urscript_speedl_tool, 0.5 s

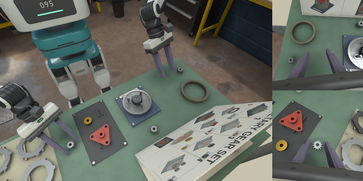R -267 570 168, 43 85 -30, -56 0 -83, 48. L 133 496 473, 33 87 -35, -72 0 -69, 56. Camera 591, -2 81 59, 100 2 0

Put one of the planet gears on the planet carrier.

speedl(in_tool([0.000, 0.000, 0.000, 0.00, 0.00, 0.00]), a=5) # right
rq_move(160) # right
speedl(in_tool([-0.024, -0.207, 0.055, 0.12, 0.00, -0.22]), a=5) # left
rq_move(143) # left
